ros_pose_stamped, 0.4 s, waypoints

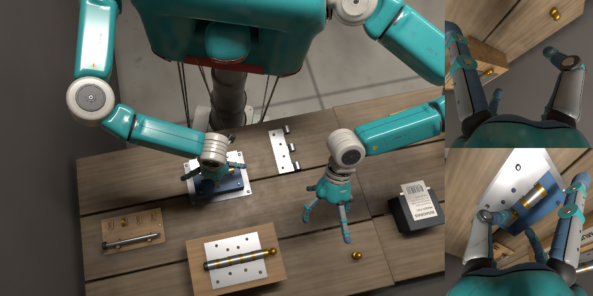R 375 15 969, 0 -1 -100, 93 37 0, 35, tips 0 -24 123, 91 0 113, 0 24 123, -93 0 112. L 459 328 1055, 59 7 -81, -37 91 -19, 99, tips 0 56 123, 94 0 110, 0 -56 123, -94 0 110. Base. Camera 619 85 1943, -32 -6 -95, -17 99 0
right_pose: {position: {x: 0.3745, y: 0.0152, z: 0.9690}, orientation: {x: 0.563, y: 0.827, z: -0.005, w: 0.006}}
right_gripper: {position: 0.0353}
right_thumb: {thumb_x: 0.0000, thumb_y: -0.0243, thumb_z: 0.1232}
right_index: {index_x: 0.0908, index_y: 0.0000, index_z: 0.1132}
right_middle: {middle_x: 0.0000, middle_y: 0.0243, middle_z: 0.1228}
right_ring: {ring_x: -0.0926, ring_y: 0.0000, ring_z: 0.1117}
left_pose: {position: {x: 0.4590, y: 0.3284, z: 1.0550}, orientation: {x: -0.209, y: 0.927, z: -0.032, w: 0.310}}
left_gripper: {position: 0.0986}
left_thumb: {thumb_x: 0.0000, thumb_y: 0.0557, thumb_z: 0.1230}
left_index: {index_x: 0.0943, index_y: 0.0000, index_z: 0.1103}
left_middle: {middle_x: 0.0000, middle_y: -0.0562, middle_z: 0.1233}
left_ring: {ring_x: -0.0943, ring_y: 0.0000, ring_z: 0.1103}
base: {forward: 0.0000, left: 0.0000, turn_left: 0.000}

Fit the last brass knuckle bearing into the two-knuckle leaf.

right_pose: {position: {x: 0.4608, y: -0.1111, z: 0.9737}, orientation: {x: 0.563, y: 0.826, z: 0.016, w: -0.020}}
right_gripper: {position: 0.0357}
right_thumb: {thumb_x: 0.0000, thumb_y: -0.0244, thumb_z: 0.1233}
right_index: {index_x: 0.0948, index_y: 0.0000, index_z: 0.1102}
right_middle: {middle_x: 0.0000, middle_y: 0.0241, middle_z: 0.1228}
right_ring: {ring_x: -0.0956, ring_y: 0.0000, ring_z: 0.1088}
left_pose: {position: {x: 0.4595, y: 0.3276, z: 1.0551}, orientation: {x: -0.209, y: 0.927, z: -0.032, w: 0.310}}
left_gripper: {position: 0.0981}
left_thumb: {thumb_x: 0.0000, thumb_y: 0.0562, thumb_z: 0.1230}
left_index: {index_x: 0.0970, index_y: 0.0000, index_z: 0.1076}
left_middle: {middle_x: 0.0000, middle_y: -0.0565, middle_z: 0.1231}
left_ring: {ring_x: -0.0970, ring_y: 0.0000, ring_z: 0.1076}
